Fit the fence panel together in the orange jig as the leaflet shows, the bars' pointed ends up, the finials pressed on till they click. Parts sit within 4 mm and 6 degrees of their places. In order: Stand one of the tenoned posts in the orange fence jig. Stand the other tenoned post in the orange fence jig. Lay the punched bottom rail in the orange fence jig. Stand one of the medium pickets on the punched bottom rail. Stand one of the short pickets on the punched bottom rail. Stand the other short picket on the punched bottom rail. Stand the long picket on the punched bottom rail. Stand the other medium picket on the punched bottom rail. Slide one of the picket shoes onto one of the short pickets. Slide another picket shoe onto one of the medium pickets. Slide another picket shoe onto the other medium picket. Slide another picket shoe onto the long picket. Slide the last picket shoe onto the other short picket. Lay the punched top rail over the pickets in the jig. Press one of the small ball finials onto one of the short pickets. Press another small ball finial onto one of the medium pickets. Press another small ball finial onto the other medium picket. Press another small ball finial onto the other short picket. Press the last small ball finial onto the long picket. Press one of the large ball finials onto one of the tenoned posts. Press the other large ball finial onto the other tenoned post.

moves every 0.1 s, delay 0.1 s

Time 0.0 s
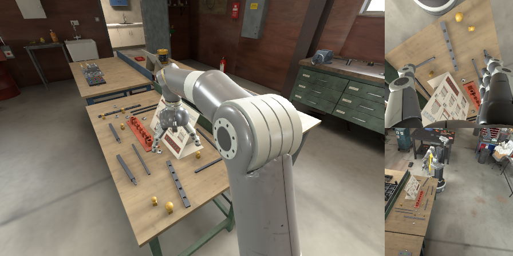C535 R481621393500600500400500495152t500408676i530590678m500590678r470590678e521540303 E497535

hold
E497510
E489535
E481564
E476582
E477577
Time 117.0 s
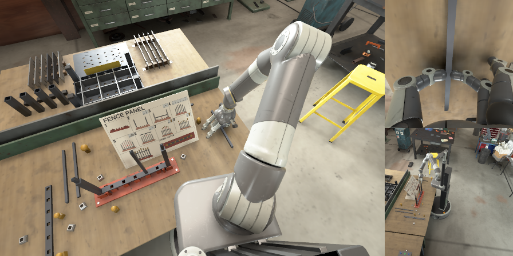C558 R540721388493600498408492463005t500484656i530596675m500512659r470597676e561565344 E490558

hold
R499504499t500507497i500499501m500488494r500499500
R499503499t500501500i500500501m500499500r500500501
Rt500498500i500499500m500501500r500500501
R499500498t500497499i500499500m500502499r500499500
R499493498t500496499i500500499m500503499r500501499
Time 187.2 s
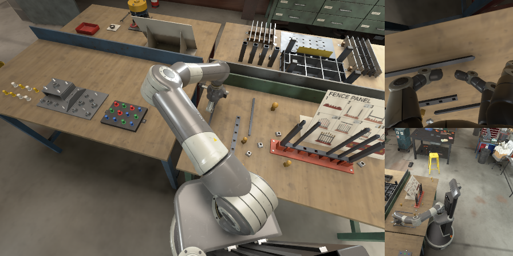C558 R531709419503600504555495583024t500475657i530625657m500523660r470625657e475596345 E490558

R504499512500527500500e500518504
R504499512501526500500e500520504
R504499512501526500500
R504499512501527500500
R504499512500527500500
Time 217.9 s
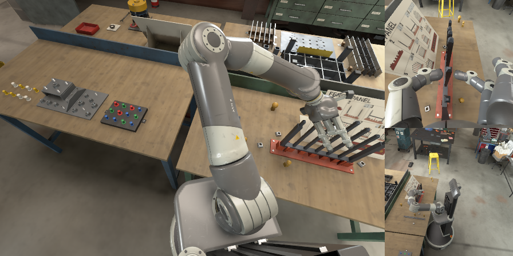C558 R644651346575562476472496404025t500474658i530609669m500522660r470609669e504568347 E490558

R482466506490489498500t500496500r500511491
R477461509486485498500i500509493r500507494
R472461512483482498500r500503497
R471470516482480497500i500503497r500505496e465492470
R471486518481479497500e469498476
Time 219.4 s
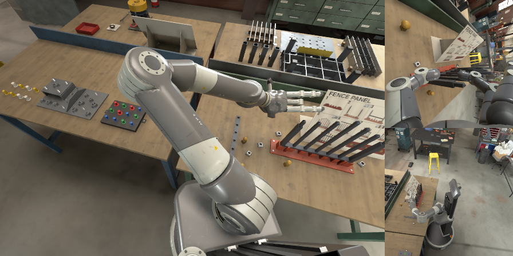C558 R606658372583553518556423470037t500469658i530625657m500529660r470625657e470571328 E490558

R483533508483478503500
R483534507483478504500
R484534505483478504500
R485533503483478505500e510502511
R486533500483478506500e514502513
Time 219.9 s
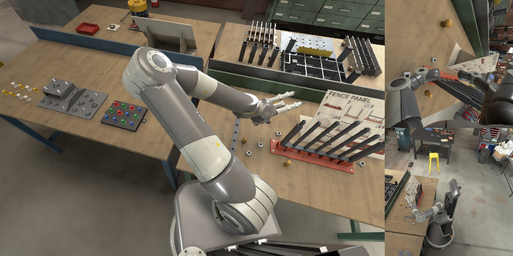C558 R596677377569565530562424521037t500469658i530624657m500529660r470625657e472573332 E490558

R488533496484478506500e518501516
R492531491484477506500e521500518
R494528485484477507500e524500518
R497524478485478509500e529499519
R501520471485478509500e533498520
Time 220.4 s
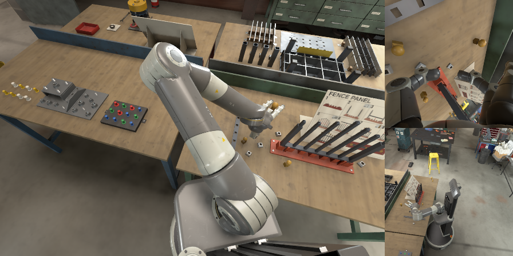C558 R590695372547582532549445568037t500469658i530624657m500529660r470625657e480575340 E490558

R503518471485478510500e538499521
R503518478485479511500e540501521
R504519486485479511500e540505520
R504519491486479511500e538509519
R504517495487480511500e533513517
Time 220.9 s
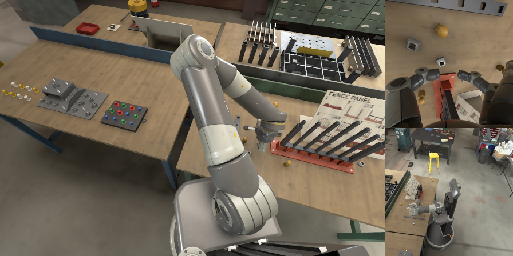C558 R591706360519596521522475594037t500469658i530624657m500529660r470625657e499577351 E490558

R503515498488483510500
R502512500491487507500
R501508501494491505500
R501505501496495503500
hold
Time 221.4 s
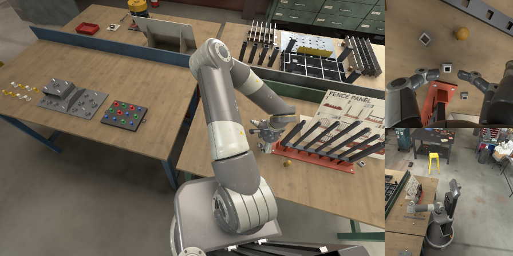C558 R591712358501600506498494600037t500469658i530624657m500529660r470625657e511583357 E490558

hold
hold
R499505499
R499512499500499501500
R499516499
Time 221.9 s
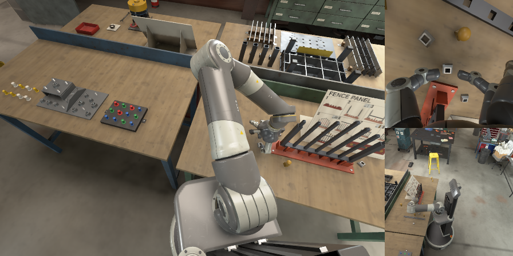C558 R591714358500600505497495600037t500469658i530624657m500529660r470625657e512585358 E490558

R500518499
R500516499
R500512500e501510504
R500506500e499507502
hold
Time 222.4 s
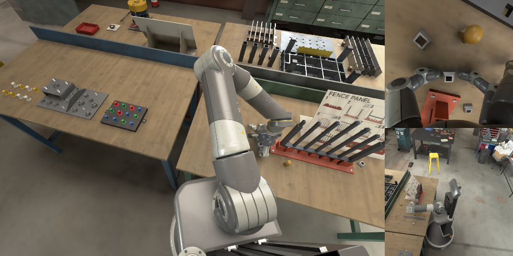C558 R591722358499600505497495600036t500469657i530624657m500529660r470625657e515591361 E490558

hold
Rt500499501
Rt500503501m500496500
Rt500504501m500495500
Rm500495500
Rt500503501m500495500
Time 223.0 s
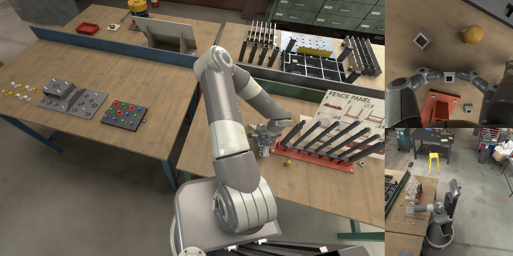C558 R591722358500600505497495600032t500471657i530624657m500526660r470625657e515591361 E490558

Rt500503501m500495500
Rm500495500
Rt500503500m500495500
Rt500501499m500496498r500499501
Rt500506497i500495505m500487493r500496504
Rt500512494i500493506m500479487r500493506
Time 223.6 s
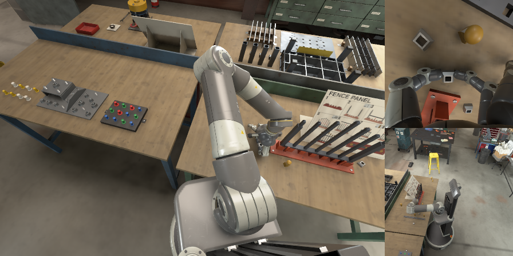C558 R591722358500600505497495600023t500474657i530624657m500520660r470625657e515591361 E490558

Rt500514493i500493506m500477486r500492507
Rt500515493i500492506m500477487r500490508
Rt500516493i500492506r500492506
Ri500492506
Ri500492505r500495503
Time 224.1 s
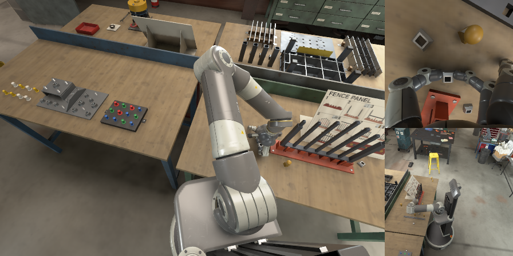C558 R591722358500600505497495600020t500475657i530614665m500518659r470613667e515591361 E490558

R499500500i500492505m500476487
R499496500
R499492499i500492505m500476486r500494504
R500489499i500493504r500493504
R501487500500499500500
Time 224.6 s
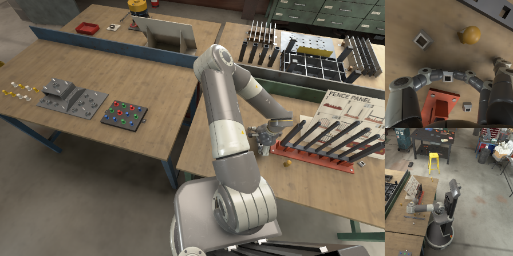C558 R591720358499600506497494600019t500476658i530605672m500518660r470608670e514589360 E490558

R501481500502495501500
R501474497504489501500i500497501r500497502e500483494
R505462492505485501500i500497501r500496502
R508452488505483502500i500497501r500497501
R513447483504484502500i500496502r500499500e510466485
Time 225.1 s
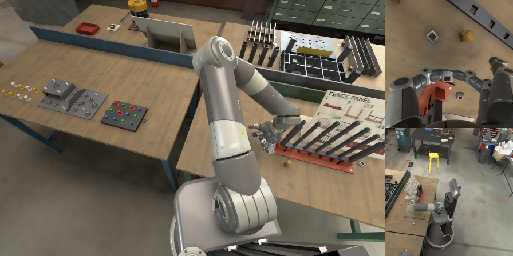C558 R592707357497599511482489598019t500476658i530598675m500518660r470601674e514580357 E490558

R517445479503487501500r500498500e509469484
R519445480503488500500r500497501e510470483
R522446482502487500500e513472484
R527447484502486500500e517475485
R532447487501486499500e520478486
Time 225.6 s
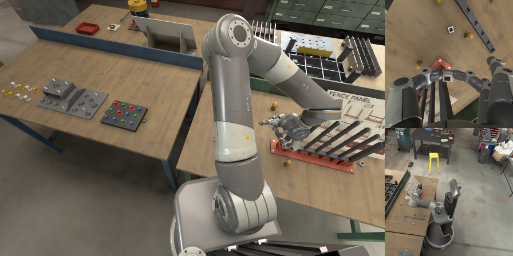C558 R601677347493598516456482588019t500476658i530595677m500518660r470596675e520562348 E490558

R535448489501485498500e522481487
R537450490501483498500e525484488
R540453492500482497500
R543454494499482497500
R545457497498481497500
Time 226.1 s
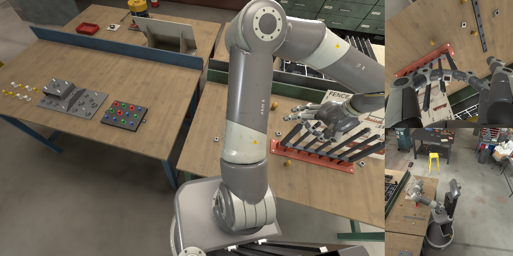C558 R620649341491598516431482570019t500476658i530595677m500518660r470596676e532552340 E490558

R548461499497481496500
R551467502496482496500
R552473504496482497500
R547487504496484497500
R538500504496487497500
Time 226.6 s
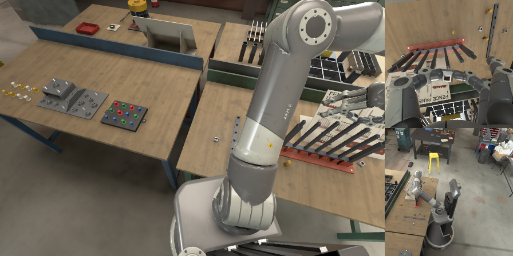C558 R647629340492599507410490542019t500476658i530595677m500518660r470596676e554551336 E490558

R522510504497492498500e518517508
R508514502499496498500
R501510500
hold
hold
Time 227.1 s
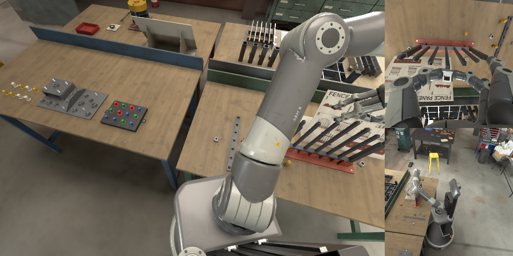C558 R658633341494600502404494528019t500476658i530595677m500518660r470596676e563558338 E490558

hold
R499503500499500496500
R498507500497499492500
R496512500496499490500
R497515499497500491500t500516490m500477487r500499501
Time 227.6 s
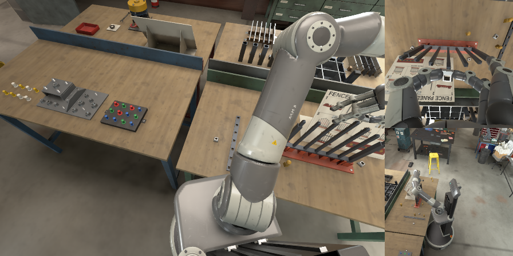C558 R657635341500600500404500528019t500476658i530595677m500518660r470596676e559559341 E490558

R499520498499500494500
R500522499502500497500
R500515499509500496500
R499504498517500494500
R498499496523500493500e494476482
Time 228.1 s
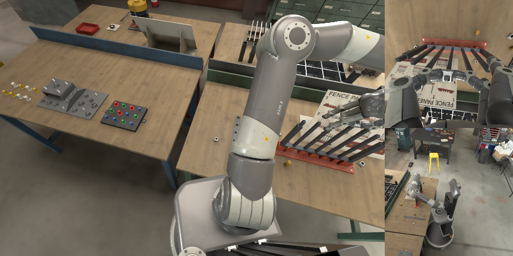C558 R657645341511599503405510528019t500476658i530595677m500518660r470595677e551562345 E490558

R498500496525500493500e499474478
R499501498526500493500e505473474
R499501498526500493500
R499502497526500493500
R499503497526500493500
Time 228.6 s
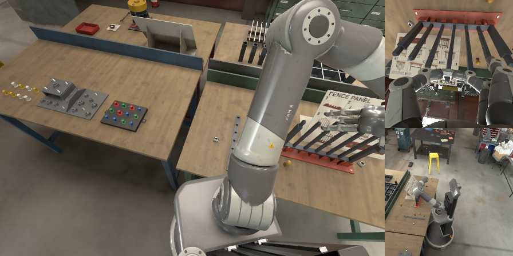C558 R657644341524585546406509533019t500476658i530595677m500518660r470595677e552549333 E490558

R499503498525500493500
R500503498525499492500
R500503499525499492500e540504480
R500502499525500493500e543512485
R500503499524500494500
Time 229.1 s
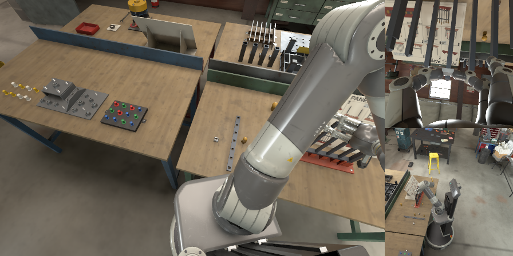C558 R657645340534551579407506536019t500476658i530595677m500518660r470595677e568543319 E490558

R500503500524500493500e548518479
R501502502520500494500
R500502503513500496500
R500498505503501499500
R500494505494502501500
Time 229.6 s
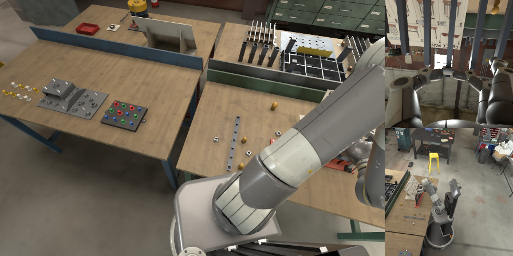C558 R656645339536517592407502536019t500476658i530600674m500518660r470595677e588551309 E490558

R499486505492502502500
R500478504494502502500
R494477503496501501500
R482483504497499500500
R468493507498497499500
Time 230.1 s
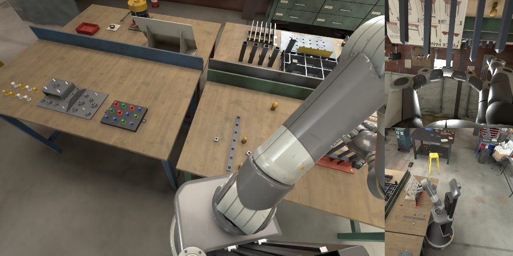C558 R656637340536528589407504536019t500476658i530595676m500518660r470595677e575543311 E490558

R458503510499496497500
R455509511499495497500
R459511510499495498500
R470513509500496498500
R483514507
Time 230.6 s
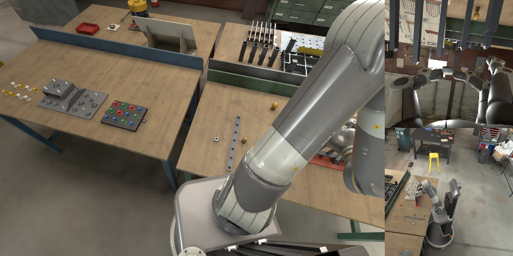C558 R635639345531529591405509530019t500476658i530595677m500518660r470595677e565537311 E490558

R493511505
hold
hold
hold
R500501500499499501500
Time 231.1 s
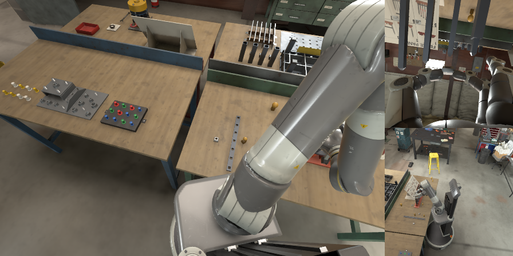C558 R630643347530528591405510528019t500476658i530595677m500518660r470595677e566539313 E490558

R500503500496500502500
R500506500492500504500
R500508500489500506500
R500510500488501507500
R501512500490501506500
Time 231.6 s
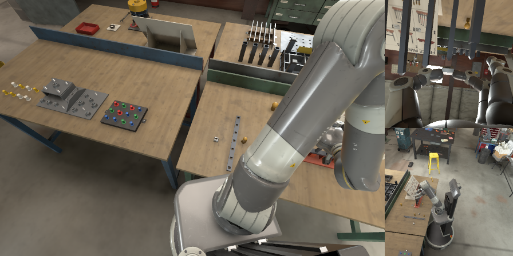C558 R630646347527540588404507527019t500476658i530595677m500518660r470595677e561538314 E490558

R501514500492500504500
R501521500495500502500
R499528500e517519520
R499538500e528528523
R500547500e536535523
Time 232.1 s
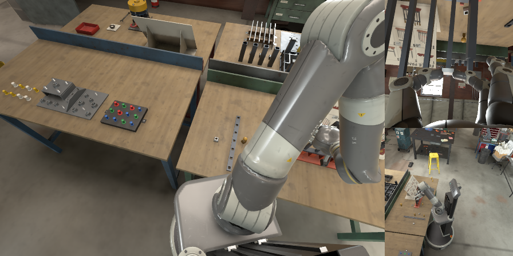C558 R630656347525551582404504526019t500476658i530595677m500518660r470595677e562542321 E490558

R501552499e539541521
R500554499
R499554499
R499552499
R500547499
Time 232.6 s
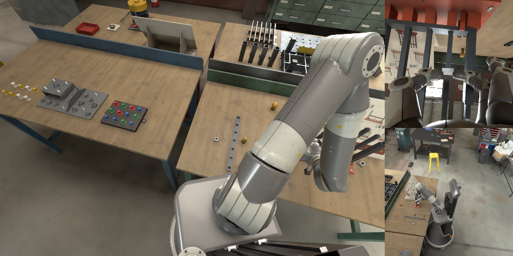C558 R630684347525551582404504527019t500476658i530595677m500518660r470595677e582564331 E490558

R500539499
R500529499
R499519499e507519505
R499509499
hold
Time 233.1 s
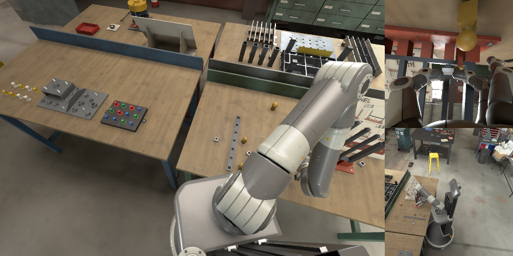C558 R630704347525551582404504527019t500476658i530595677m500518661r470595677e593582334 E490558

R500500499
hold
Rt500512493m500482490
Rt500504498m500494497
R500500499t500499500m500501500
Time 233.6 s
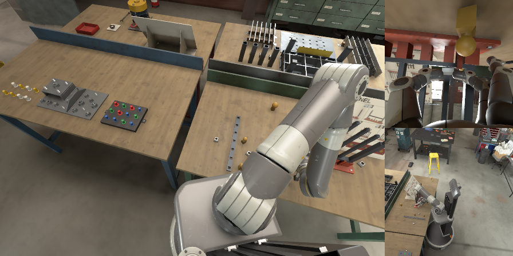C558 R630705347525551582404504527019t500476658i530595677m500518661r470595677e594583334 E490558

R500501499t500498500m500502500
Rt500496500m500504500
R500501500t500494500i500505497m500508500r500505497
Rt500497500i500517491r500517491
Ri500517491m500504499r500521488
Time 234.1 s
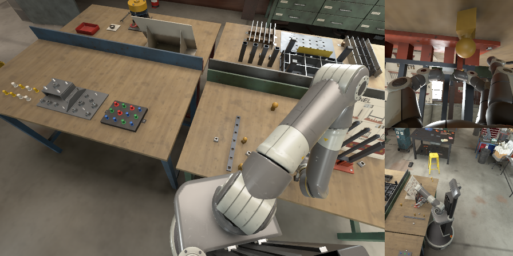C558 R630705347525551582404504527028t500472658i530597675m500523661r470597675e594583334 E490558

Ri500516490r500520487
R500499500t500498500i500511492m500503499r500513490
R499496496496500502500t500497500i500509493m500504500r500509492
R497492491491500503500i500509492m500503500
R493486487486500505500r500504496
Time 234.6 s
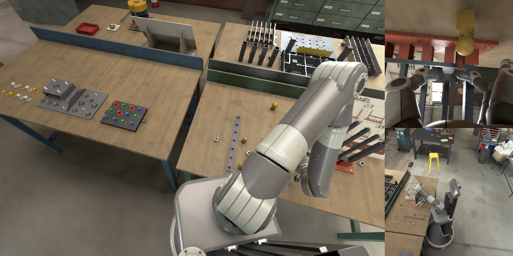C558 R629704345524555580404503526035t500470657i530619662m500528660r470621660e592582335 E490558

R490479486482500506500r500503497
R486468489482500506500i500503498r500503497
R483460494483500506500
R482456498486500505500r500503497e431458499
R483454504490500503500r500503497e436462491
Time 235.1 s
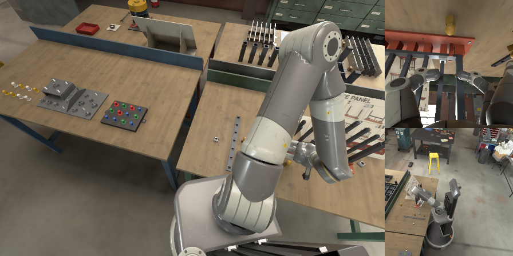C558 R623689339516578560403501525037t500469657i530625657m500529660r470619662e566563341 E490558

R482453508493500502500r500506495e440463482
R482456509495500502500e446467478
R483461509e454470472
R484463510498500501500e459472468
R483465510497500501500e459479470
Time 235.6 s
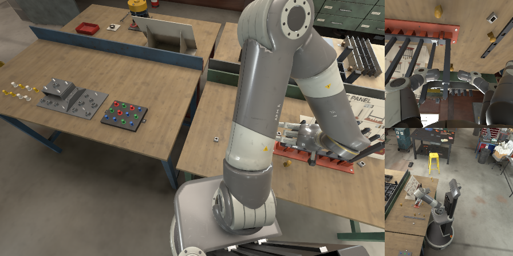C558 R613665343514584552403500525037t500468657i530625657m500529660r470624658e535544331 E490558

R482467510497500501500e458488478
R481469510498499501500e456501492
R481469509498499501500e453513505
R474469510496500502500e444524512
R466467513496500502500e440528506
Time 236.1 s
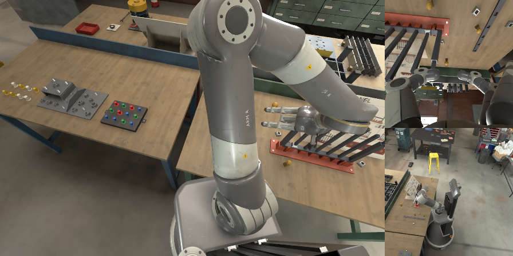C558 R603648348512587548403500525037t500468657i530625657m500529660r470624657e510540323 E490558

R458469514495499502500e441523492
R451475514494499503500e443519480
R446484515493499503500
R442499517492499504500
R441514517492499504500
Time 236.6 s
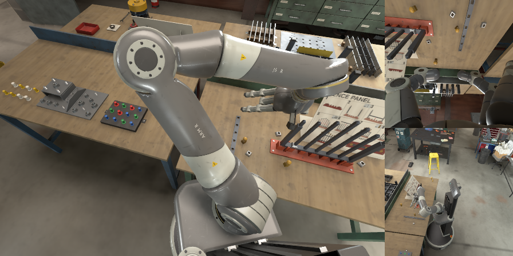C558 R577635355509592537403499525037t500468657i530625657m500529660r470624657e477554318 E490558

R445528515493499504500
R451540513493499503500
R458549511494499503500e481521495
R465555508495499503500e486520501
R470559505496499503500e490519505
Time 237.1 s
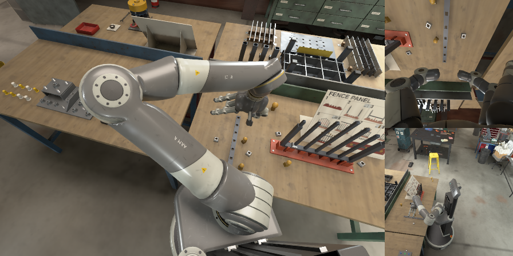C558 R551655362504597525403498525037t500468657i530625657m500529660r470624657e459565308 E490558

R474561503497499502500e492520509
R477562502497499502500e493522513
R478562501496500502500e495525516
R480562501496500502500e497528519
R482560501495499503500e500529523
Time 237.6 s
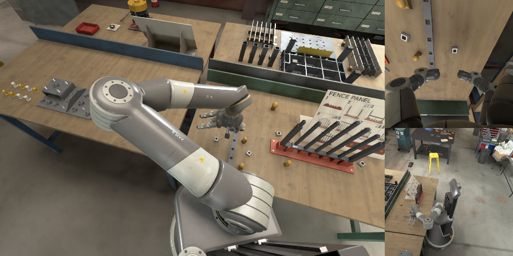C558 R537688364501599517403497525037t500468657i530625657m500529660r470624657e454578313 E490558

R485554501493499504500e505527525
R489544501491500504500e509522525
R494529501491500504500e510516522
R498517501493500503500
hold
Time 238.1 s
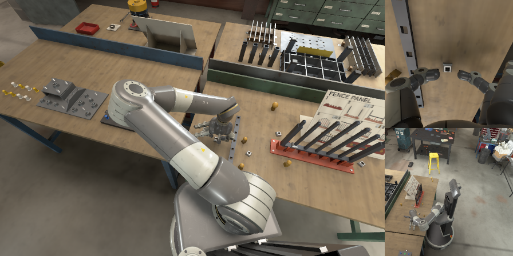C558 R531711364496600502403495525037t500468657i530625657m500529660r470624657e457591326 E490558

R500501500
hold
hold
R500506500
R501513500
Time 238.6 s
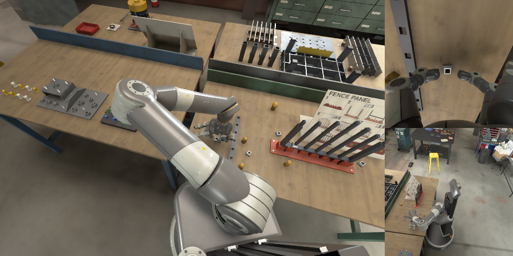C558 R531713364495600501403495526037t500468657i530625657m500529660r470624657e458592328 E490558

R501517501
R501517501
R500515501
R500512501
R501507500
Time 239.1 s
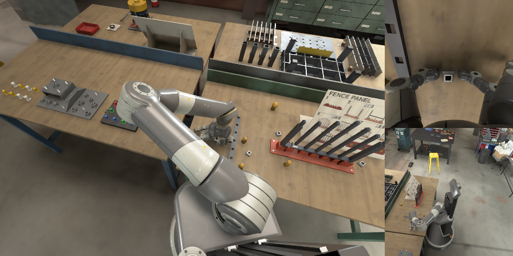C558 R531721365495600501403495526037t500468657i530625657m500529660r470624657e459597331 E490558

hold
hold
Rt500504501m500495500
hold
Rm500495500
Rt500503501m500495500
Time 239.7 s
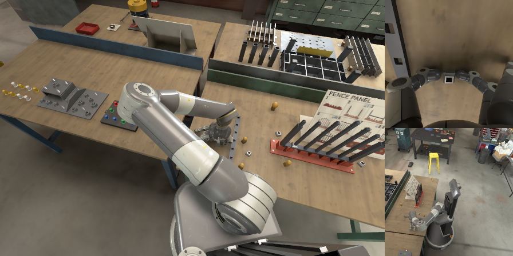C558 R532722365495600501403495526030t500472657i530625657m500525660r470624657e459598331 E490558

Rm500495500
Rt500502501m500495500
Rt500503501m500495500
Rt500501500i500499501m500496498
Rt500507497i500496504m500487493r500497503
Rt500512494i500493506m500479487r500493506
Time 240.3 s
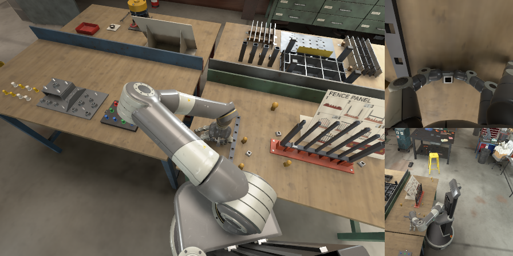C558 R532722365495600501403495526023t500474657i530625657m500520660r470624657e459598332 E490558

Rt500514493i500491507m500477486r500491508
Rt500515493i500490507m500477487r500492506
Rt500516493i500493505r500492506
Rr500493505
Ri500497502m500476487
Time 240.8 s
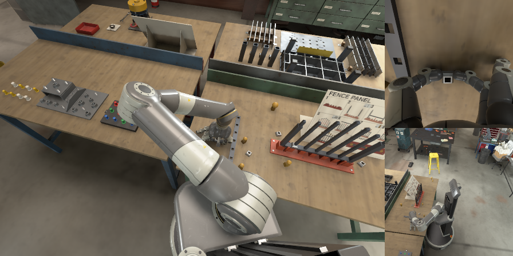C558 R532722365495600501403495525020t500475657i530611668m500518659r470612668e460598332 E490558

R501499500
R501495500e496500496
R501491499500500499500e495498494
R500488499
R502483500501500501500
